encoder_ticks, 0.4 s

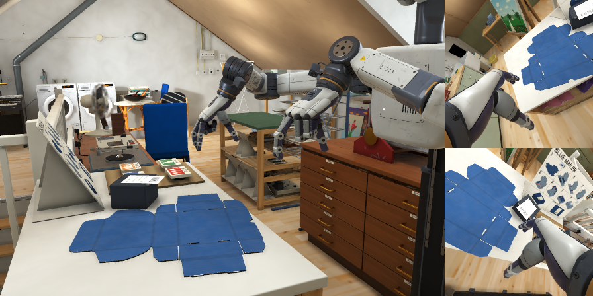R joints 80 51 -71 102 62 -89 61, 585 -249 1033, -17 4 -99, 96 -22 -17, 96, tips 15 -12 123, 23 106 124, 6 106 125, -10 40 66, -21 39 60. L joints 77 37 -64 121 53 -101 71, 516 107 1075, 0 0 -100, -100 0 0, 96, tips 15 12 123, 23 -106 124, 6 -106 125, -10 -40 66, -21 -39 60. Torso joints 710. Base. Camera 969 810 1264, -34 -91 -22, -93 36 -3
2958,2623,1238,3211,2753,1033,2737,96,15,-12,123,23,106,124,6,106,125,-10,40,66,-21,39,60,2930,2470,1315,3421,2651,896,2854,96,15,12,123,23,-106,124,6,-106,125,-10,-40,66,-21,-39,60,710,0,0,2048

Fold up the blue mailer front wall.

2915,2591,1222,3118,2712,1107,2696,96,15,-12,123,23,106,124,5,106,125,-10,40,67,-21,39,61,2894,2430,1286,3233,2623,1028,2708,96,15,12,123,23,-106,124,6,-106,125,-10,-41,66,-21,-39,60,710,0,0,2048
